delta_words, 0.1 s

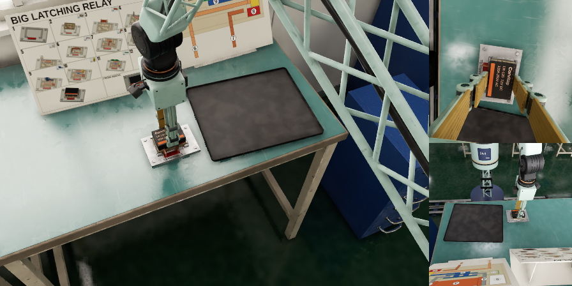R -113 909 708, 0 100 0, -40 0 92, 57. Camera 975, 2 81 59, 100 -2 0

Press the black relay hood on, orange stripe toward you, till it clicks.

R down 4 close 8
